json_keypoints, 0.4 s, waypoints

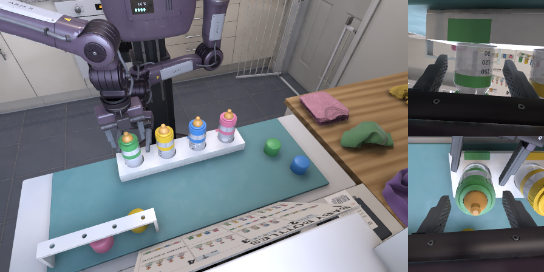R 399 -164 149, 1 0 -100, -9 100 0, 70. L 376 -156 76, 88 -27 -39, 29 96 0, 76. Base. Camera 905 -138 670, -63 26 -73, 35 94 3
{"right": {"points": [398.4, -163.9, 269.0, 403.0, -209.1, 149.1, 395.3, -119.0, 148.9]}, "left": {"points": [270.3, -123.5, 122.9, 389.9, -110.3, 75.9, 361.8, -201.9, 76.1]}, "base": [0.0, 0.0, 0.000]}

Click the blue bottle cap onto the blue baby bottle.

{"right": {"points": [411.2, -169.1, 295.3, 419.4, -214.3, 175.6, 410.8, -124.3, 175.2]}, "left": {"points": [211.2, -89.0, 124.7, 330.9, -75.7, 77.8, 302.8, -167.2, 78.0]}}
